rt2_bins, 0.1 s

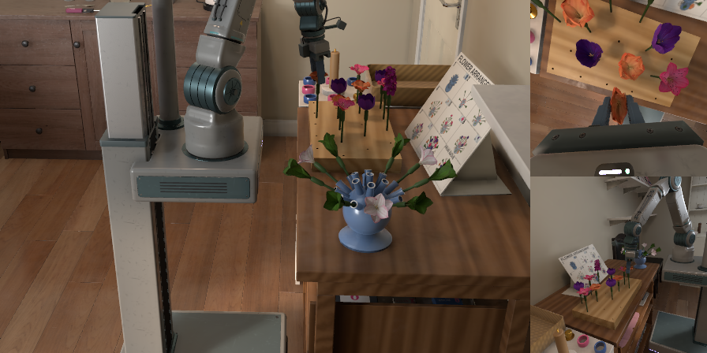R 330 401 207, 15 2 -99, 37 -93 4, 27. Base. Camera 242 -1600 889, -3 89 -45, 100 4 0

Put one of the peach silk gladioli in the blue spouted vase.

0 130 108 133 114 134 144 212 128 128 128
